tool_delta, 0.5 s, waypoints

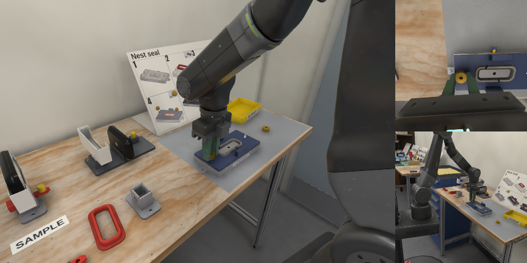R 45 391 505, 0 100 0, 67 0 74, 25. Base. Camera 440, 1 53 85, 100 -2 0

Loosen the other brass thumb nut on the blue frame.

R502500500500500365475 B500500500
